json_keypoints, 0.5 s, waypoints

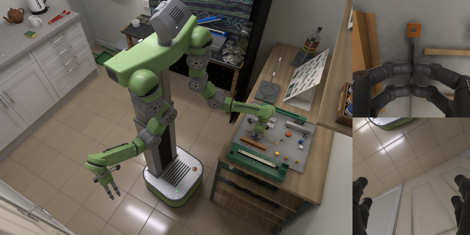R 22 -514 143, 0 0 -100, 95 -31 0, 126, tips 18 -74 147, 18 74 147, -18 74 147, -18 -74 147. L 479 351 11, 0 0 -100, -15 99 0, 0, tips 18 8 130, 18 -7 130, -18 -7 131, -18 8 131. Base. Camera 641 -640 1341, -41 46 -79, 78 63 -4
{"right": {"points": [21.8, -514.1, 263.3, -47.6, -491.5, 143.2, 91.4, -536.5, 143.3], "thumb": [18.4, -73.9, 146.7], "index": [18.4, 73.7, 146.7], "middle": [-18.4, 73.7, 146.7], "ring": [-18.4, -73.7, 146.7]}, "left": {"points": [478.8, 351.9, 131.3, 477.8, 361.3, 11.3, 480.8, 341.5, 11.4], "thumb": [18.3, 7.9, 130.0], "index": [18.4, -6.9, 130.2], "middle": [-18.4, -7.2, 130.7], "ring": [-18.4, 7.8, 130.9]}, "base": [0.0, 0.0, 0.000]}

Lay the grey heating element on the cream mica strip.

{"right": {"points": [21.7, -514.6, 262.8, -47.7, -492.0, 142.8, 91.3, -536.9, 142.9], "ring": [-18.4, -73.6, 146.7]}, "left": {"points": [510.6, 214.2, 198.7, 508.4, 224.0, 78.7, 511.6, 204.1, 78.7], "thumb": [18.3, 5.3, 128.5], "index": [18.4, -2.8, 127.7], "middle": [-18.4, -1.9, 127.9], "ring": [-18.4, 1.9, 127.8]}}
